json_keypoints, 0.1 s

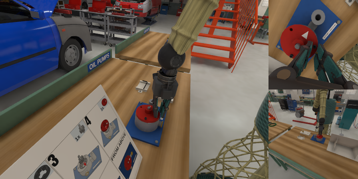R 566 -35 90, 0 0 -100, -99 -16 0, 16. Base. Camera 633 423 477, 8 -83 -55, -99 -14 8
{"arm": {"points": [565.4, -35.7, 210.0, 583.5, -32.3, 90.0, 547.8, -38.1, 90.0]}, "base": [0.0, 0.0, 0.000]}

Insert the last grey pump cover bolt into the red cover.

{"arm": {"points": [565.5, -35.9, 211.8, 586.9, -31.9, 91.8, 544.4, -38.8, 91.7]}}
